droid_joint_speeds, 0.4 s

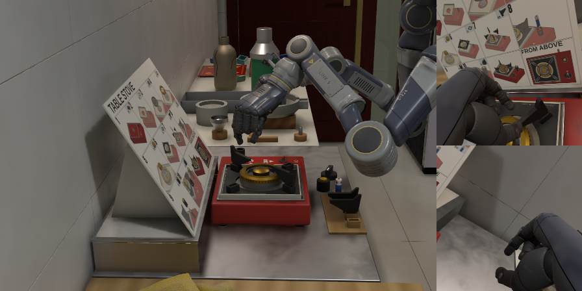R joints 15 6 -31 119 -10 -60 19, 518 -121 151, 48 9 -87, 88 -2 48, 10, tips 15 30 125, 15 64 125, 6 44 74, -10 40 66, -21 39 60. L joints 23 51 -63 101 4 -107 74, 541 135 157, 15 0 -99, -83 -55 -12, 9, tips 15 -30 124, 16 -64 126, 6 -44 74, -10 -40 66, -21 -39 59. Torso joints 553. Base. Camera 486 1432 605, 9 -94 -34, -100 -8 -3

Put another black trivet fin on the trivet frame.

[0.00, 0.00, 0.00, 0.00, 0.00, 0.00, 0.00, 0.90, 0.000, 0.000, 0.000, 0.000, 0.000, 0.000, 0.000, 0.000, 0.000, 0.000, 0.000, 0.000, 0.000, 0.000, 0.000, 1.27, -0.40, -0.80, 0.87, 0.03, 0.92, -0.93, 0.91, 0.000, 0.000, 0.000, 0.000, 0.000, 0.000, 0.000, 0.000, 0.000, 0.000, 0.000, 0.000, 0.000, 0.000, 0.000, 0.001, 0.000, 0.000, 0.000]
